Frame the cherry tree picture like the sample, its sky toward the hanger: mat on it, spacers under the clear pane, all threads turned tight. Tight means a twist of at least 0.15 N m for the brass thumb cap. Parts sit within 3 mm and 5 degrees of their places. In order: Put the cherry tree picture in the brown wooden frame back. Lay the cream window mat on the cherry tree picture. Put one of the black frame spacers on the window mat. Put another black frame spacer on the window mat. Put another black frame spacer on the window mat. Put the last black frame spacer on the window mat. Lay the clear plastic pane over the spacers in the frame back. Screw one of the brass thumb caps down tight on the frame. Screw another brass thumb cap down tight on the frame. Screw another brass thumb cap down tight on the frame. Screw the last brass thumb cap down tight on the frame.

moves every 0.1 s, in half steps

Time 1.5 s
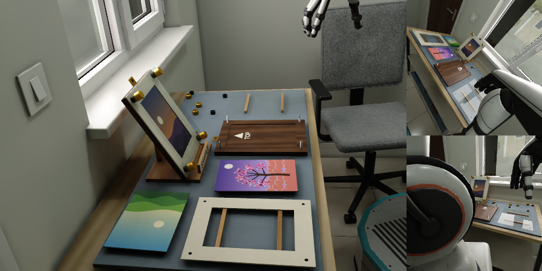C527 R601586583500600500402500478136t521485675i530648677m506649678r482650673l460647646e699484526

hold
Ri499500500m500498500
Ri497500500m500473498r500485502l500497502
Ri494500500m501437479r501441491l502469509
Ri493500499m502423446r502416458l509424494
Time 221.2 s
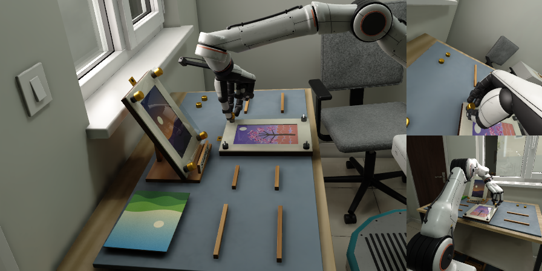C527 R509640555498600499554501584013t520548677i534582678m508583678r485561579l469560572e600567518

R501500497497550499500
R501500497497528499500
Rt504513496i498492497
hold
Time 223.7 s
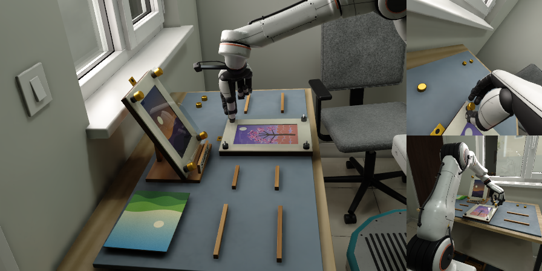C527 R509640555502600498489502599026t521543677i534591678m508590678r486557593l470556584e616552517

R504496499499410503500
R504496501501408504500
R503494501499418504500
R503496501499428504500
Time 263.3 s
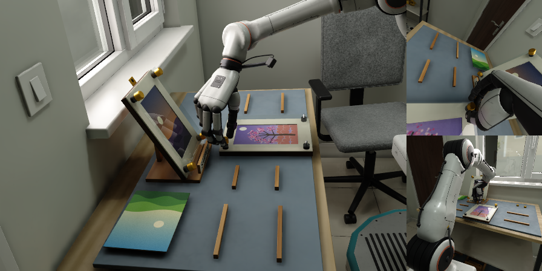C527 R502639512500600503440502420026t521543677i534590678m509590678r486557594l470555584e617552523

R501500502497416499500
R501502502499422496500
R501502502499434496500t500504500i500497500m500496500
R502502499499460496500t500505500i500495500m500495500
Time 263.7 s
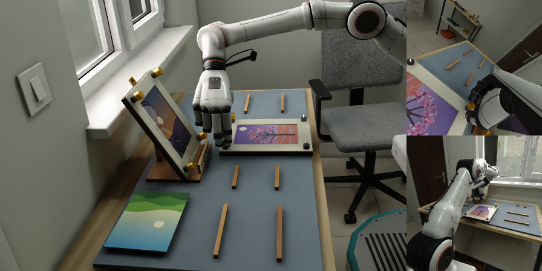C527 R501640512499600502493502400025t521544677i534590678m509589678r486557594l470555584e601568526

Rt500505500i500495500m500494500
Rt500505500i500495500m500494500
Rt500500499i500495500m500494500
Ri500495500m500500499
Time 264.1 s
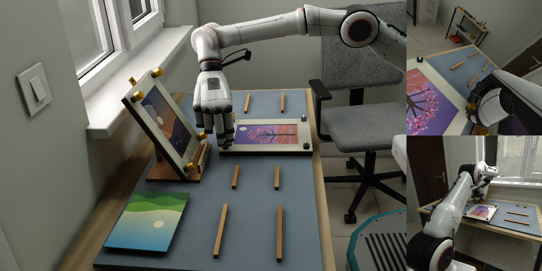C527 R501640512500600502500502400016t521546677i534584678m509584679r486557594l470555584e598571526

Rt501506498i500499499m500497498
Rt501512498i499498499m500496498r500500497l500501498
Rt502515497i499497498m499494498r500500496l501500496
Rt501511498r500500496l501501496
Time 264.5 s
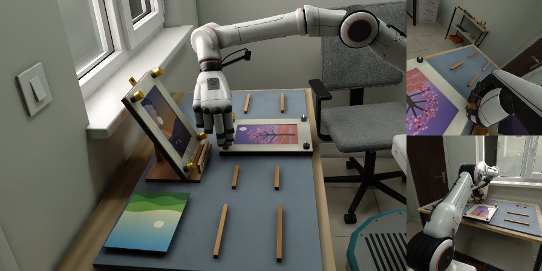C527 R501640512500600502500502400014t521548677i534583678m509584678r486557591l470556582e598571526

R502498499500506500500r500500496l501501496
R502498499500534500500r500500496l501501496
R502498499501562502500r500500496
R502498499499578503500i499496499r499501496l500501497
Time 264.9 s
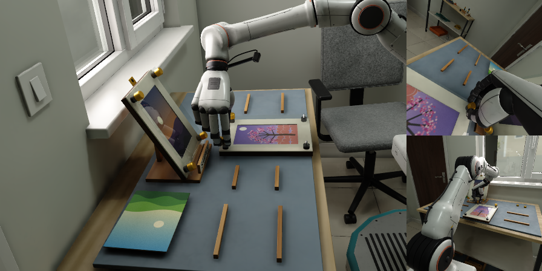C527 R501640512502600502468503405014t521548677i534583678m508583678r486557586l471557577e605563526

R502498499499584503500t501512497i499495499m500494498r499501496l500501497
R503498501501584502500t501514496i499494499r500501496l500501497
R504496499501578504500i499494498r500501496l500501497
R504498499501570504500m500493497
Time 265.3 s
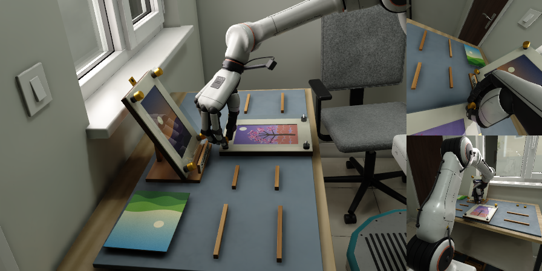C527 R502640512503600501420503440013t520549677i534582678m509583678r486558581l469559573e621549521

R502498499501564504500r499502498l500501498
R502496499501556504500
R502498499501552502500
R502498499503548501500
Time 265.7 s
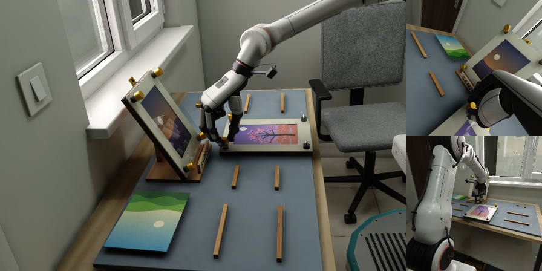C527 R502640512503600499402502478013t520549677i534582678m509583678r486560580l469559572e629544517

R502498499503546501500
R502498499503544501500t503513496r500502499
R502498499503544501500
R502498499502544499500
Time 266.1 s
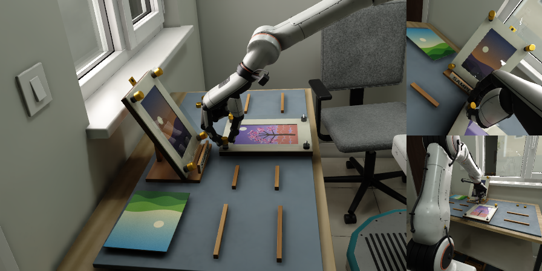C527 R502640512502600499401502512013t520549677i534583678m509583678r486561579l469559572e632542514

R502498499500544500500
R502498499502550499500
R502498499502554499500
R502498499502564499500
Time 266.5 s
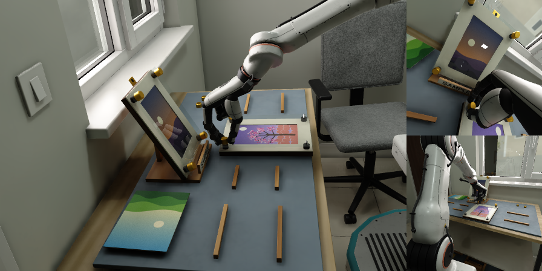C527 R502640512502600498413503549013t520549677i534583678m509583678r486561579l469559572e631543511

R502498499502574499500
R502498499502582499500
R502498499502586499500
R500498500501588497500
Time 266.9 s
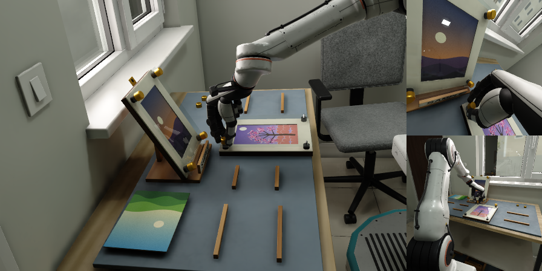C527 R502640512500600498457502590013t520549677i534583678m509583678r486561579l469559572e622548505

R500498500501586497500
R500498500501584497500
R500498500501576497500
R501498502499568498500
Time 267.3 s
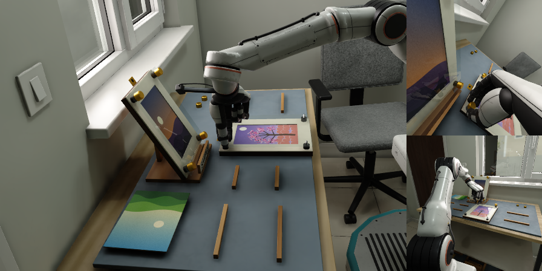C527 R501640512499600499516502599013t520549677i534583678m509583678r486561579l469559572e605563500

R503498501499556498500
R503498501499532498500
hold
Rt504513497i498493498
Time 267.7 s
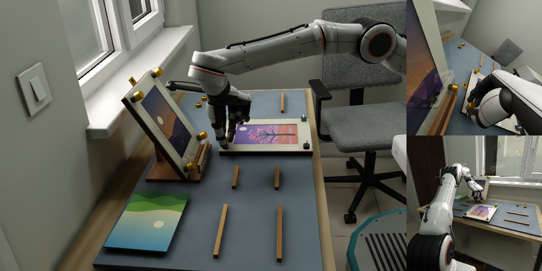C527 R501640512499600499536502593013t521549677i534583678m509583678r486561579l469559572e597573500

Rt503511497i498495498m500495498
Rt502506499i499497499m500497499
Rt500502500i500499500m500499500
Rt499499500i501500500m500501500
Ri500501500m500502500
Rt499498499i500502499m500502499
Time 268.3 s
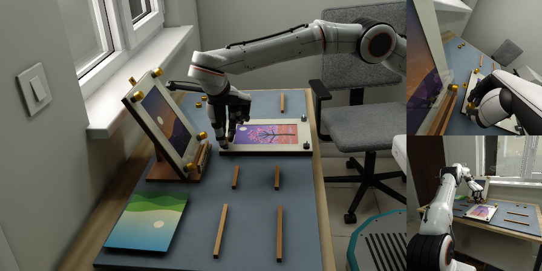C527 R501640512500600498535502594016t521547677i535584678m509584678r486561579l469559572e597573500

Rt500498500i500503500m500503500
Rt500495500i500506500m500506500r500499502l500499502
Rt501497500i499504500m500505500r500495505l501497507
Ri499504500r500499507l500498505
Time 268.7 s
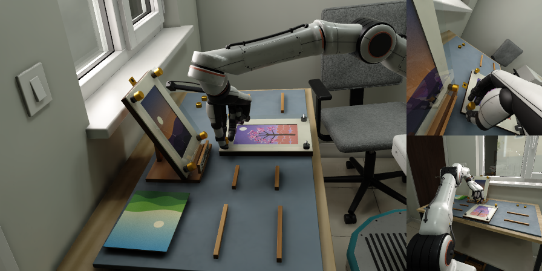C527 R501640512500600498535502593026t521543677i534590678m509590678r486559581l469558574e597573500

Ri500501500r500499505l501497505
R501498502500492500500r500502506l501499506
R501496502500466500500i500499500
R503494501500444500500r500501504l500501504
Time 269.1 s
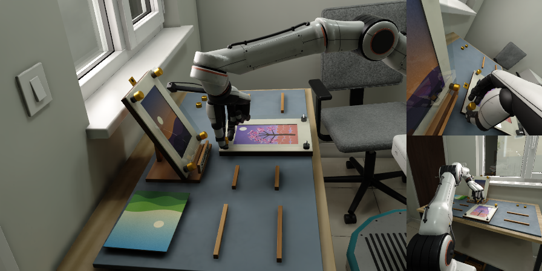C527 R501640512500600499525501597026t521543677i534590678m509590678r486559589l470555582e599570500

R504494501501430502500r500499502l500500503
R504494501499422503500r500499502
R504494501499418503500
R503496501499416503500r500499502l501500500
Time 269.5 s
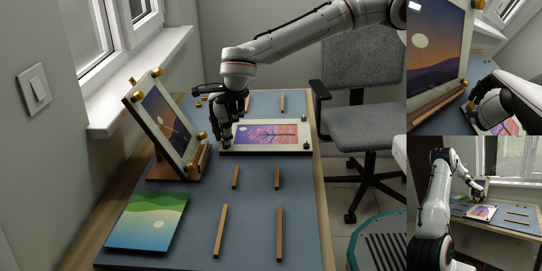C527 R501640512502600498469502595026t521543677i534590678m509590678r486559592l469555585e615553503

R503496501499412503500
R503496503499412503500r500499501
R503494503499414504500
R503496503499426504500
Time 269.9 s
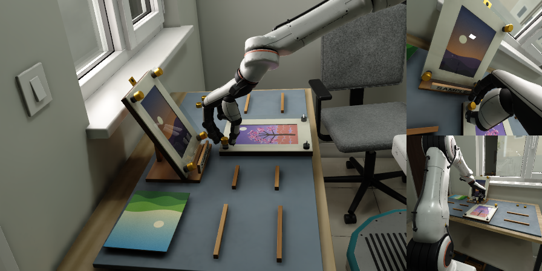C527 R502640512503600500417503556026t521543677i534590678m509590678r486558593l470555585e629544509

R503496503499440503500
R501496504497446503500
R501494504497450503500
R501494504499456503500
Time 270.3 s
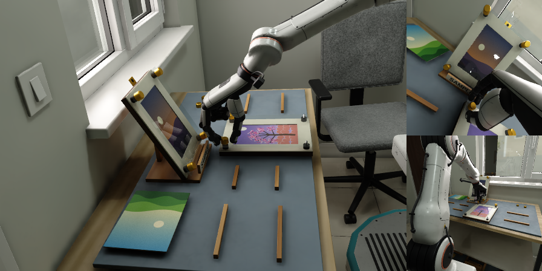C527 R502640512502600500401502516026t521543677i534590678m509590678r486558593l470555585e632542513

R501496504498458501500
R501498504498456501500
R501498504498456501500
R503496501498454501500
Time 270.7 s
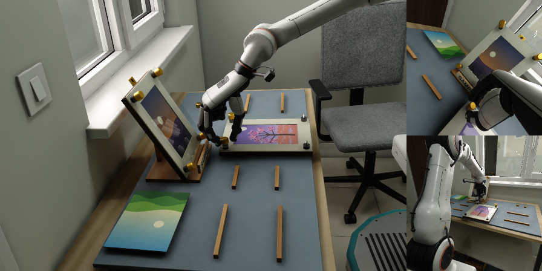C527 R502640512502600502401502483026t521543677i534590678m509590678r486558593l470555585e631543516

R501496502498452501500
R501496502498448501500
R501498502497442499500
R501498502497436499500
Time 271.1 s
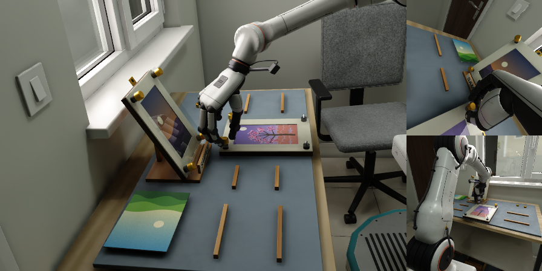C527 R502639512502600503416503447026t521543677i534590678m509590678r486558593l470555585e625546520

R501498502497428499500
R501498502497422499500
R501500502497418499500
R501502502497420499500
